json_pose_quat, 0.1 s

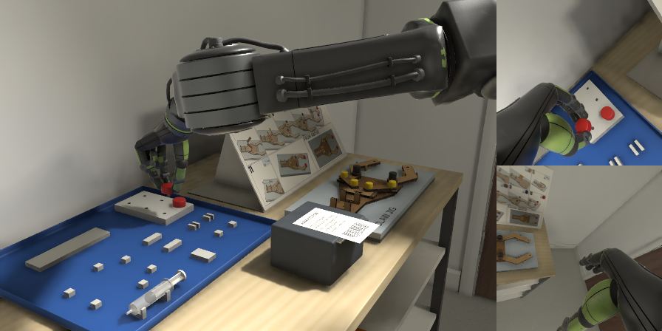R 381 -138 362, 0 0 -100, 100 0 0, 96, tips 15 -12 123, 21 106 124, 4 106 125, -13 107 122, -28 104 102. L 492 536 78, 0 0 -100, -86 -52 0, 18, tips 15 -30 124, 24 -61 125, 7 -64 125, -10 -42 56, -22 -42 51. Base. Camera -465 675 450, 90 -28 -33, -29 -96 0
{"right": {"position": [0.381, -0.138, 0.362], "rotation": [0.000, -0.707, -0.707, 0.002], "gripper": 0.096, "thumb": [0.015, -0.012, 0.123], "index": [0.021, 0.106, 0.124], "middle": [0.004, 0.106, 0.125], "ring": [-0.013, 0.107, 0.122], "little": [-0.028, 0.104, 0.102]}, "left": {"position": [0.492, 0.536, 0.078], "rotation": [0.001, 0.871, -0.492, 0.002], "gripper": 0.018, "thumb": [0.015, -0.030, 0.124], "index": [0.024, -0.061, 0.125], "middle": [0.007, -0.064, 0.125], "ring": [-0.010, -0.042, 0.056], "little": [-0.022, -0.042, 0.051]}, "base": [0.000, 0.000, 0.000]}

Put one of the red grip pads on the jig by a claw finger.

{"right": {"rotation": [0.000, -0.707, -0.707, 0.001]}, "left": {"position": [0.475, 0.496, 0.090], "rotation": [0.001, 0.858, -0.514, 0.002], "gripper": 0.003, "thumb": [0.016, -0.039, 0.122], "index": [0.023, -0.056, 0.124], "middle": [0.006, -0.059, 0.124], "ring": [-0.010, -0.042, 0.057], "little": [-0.021, -0.042, 0.051]}}
